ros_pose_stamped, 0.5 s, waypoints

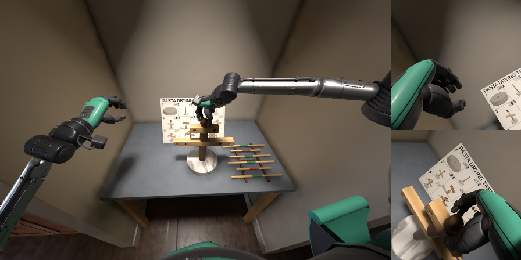R 519 -177 316, -1 -2 -100, 97 25 -1, 45, tips 15 17 124, 24 77 125, 6 77 125, -10 40 66, -22 40 59. L 547 134 402, 68 -39 -63, -60 19 -77, 20, tips 15 -30 125, 21 -64 125, 4 -64 125, -12 -65 122, -28 -67 109. Base. Head -15 40. Camera 93 -22 672, 72 -19 -67, -25 -97 1
right_pose: {position: {x: 0.5188, y: -0.1771, z: 0.3158}, orientation: {x: 0.612, y: 0.791, z: -0.010, w: 0.003}}
right_gripper: {position: 0.0452}
right_thumb: {thumb_x: 0.0151, thumb_y: 0.0167, thumb_z: 0.1245}
right_index: {index_x: 0.0241, index_y: 0.0771, index_z: 0.1249}
right_middle: {middle_x: 0.0065, middle_y: 0.0769, middle_z: 0.1251}
right_ring: {ring_x: -0.0103, ring_y: 0.0401, ring_z: 0.0658}
right_little: {little_x: -0.0217, little_y: 0.0396, little_z: 0.0592}
left_pose: {position: {x: 0.5470, y: 0.1340, z: 0.4016}, orientation: {x: -0.503, y: 0.748, z: -0.387, w: 0.191}}
left_gripper: {position: 0.0195}
left_thumb: {thumb_x: 0.0146, thumb_y: -0.0296, thumb_z: 0.1246}
left_index: {index_x: 0.0210, index_y: -0.0641, index_z: 0.1254}
left_middle: {middle_x: 0.0041, middle_y: -0.0641, middle_z: 0.1253}
left_ring: {ring_x: -0.0124, ring_y: -0.0648, ring_z: 0.1217}
left_little: {little_x: -0.0276, little_y: -0.0671, little_z: 0.1094}
base: {forward: 0.0000, left: 0.0000, turn_left: 0.000}
head: {pan: -0.255, tilt: 0.706}

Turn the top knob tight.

right_pose: {position: {x: 0.5208, y: -0.1771, z: 0.3166}, orientation: {x: 0.211, y: 0.977, z: -0.006, w: 0.003}}
right_gripper: {position: 0.0451}
right_thumb: {thumb_x: 0.0149, thumb_y: 0.0169, thumb_z: 0.1244}
right_middle: {middle_x: 0.0065, middle_y: 0.0768, middle_z: 0.1251}
right_ring: {ring_x: -0.0104, ring_y: 0.0403, ring_z: 0.0653}
right_little: {little_x: -0.0209, little_y: 0.0397, little_z: 0.0587}
left_pose: {position: {x: 0.5474, y: 0.1342, z: 0.4017}, orientation: {x: -0.503, y: 0.748, z: -0.387, w: 0.191}}
left_gripper: {position: 0.0198}
left_thumb: {thumb_x: 0.0147, thumb_y: -0.0288, thumb_z: 0.1249}
left_index: {index_x: 0.0209, index_y: -0.0647, index_z: 0.1258}
left_middle: {middle_x: 0.0041, middle_y: -0.0642, middle_z: 0.1254}
left_little: {little_x: -0.0275, little_y: -0.0676, little_z: 0.1094}
